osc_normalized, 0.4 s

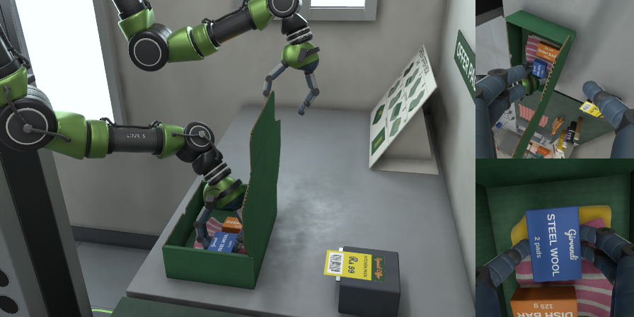R 451 -44 43, 0 -31 -95, -100 -1 0, 50, tips 0 -34 145, 12 33 146, -12 33 146. L 554 205 284, -24 -38 -89, 94 14 -31, 64, tips 0 41 146, 12 -40 147, -12 -40 147. Base. Camera 727 -882 724, -23 85 -47, 97 24 -5

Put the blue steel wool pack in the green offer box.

[0.000, 0.000, 0.000, 0.000, 0.000, 0.000, 0.06, 0.000, -0.076, 0.007, 0.000, 0.068, 0.007, 0.000, 0.068, 0.007, 0.000, 0.000, 0.000, 0.000, 0.000, 0.000, -0.02, 0.000, 0.000, 0.000, 0.000, 0.000, 0.000, 0.000, 0.000, 0.000, 0.000, 0.000, 0.000]
